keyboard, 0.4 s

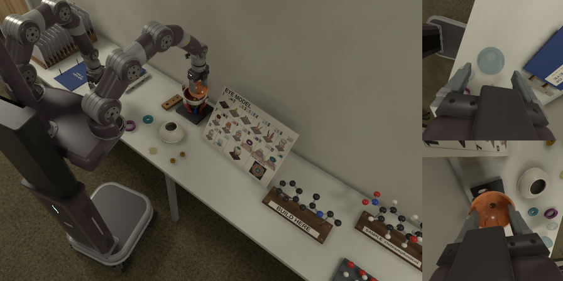R -22 1054 1116, 0 100 0, -70 0 -72, 65. L -535 1163 1203, -1 100 0, 32 1 95, 92. Base. Camera 1275, 3 80 60, 100 -4 0

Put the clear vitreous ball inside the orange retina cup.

R> d8 f4 w8 e12 z4 L> d3 f3 s9 e1
